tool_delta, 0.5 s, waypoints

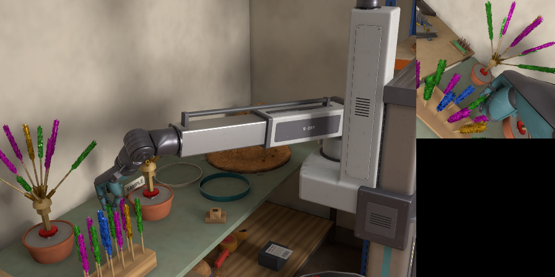R -310 697 1169, -1 100 0, -89 0 46, 2, tips 15 39 121, 23 62 123, 6 51 121, -8 29 71, -16 30 62. Base. Camera 1696, -2 40 92, 100 5 0

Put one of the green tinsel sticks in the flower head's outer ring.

R500502437500500500498t502509496i499493499m500498499r500499494l500500496 B500500500
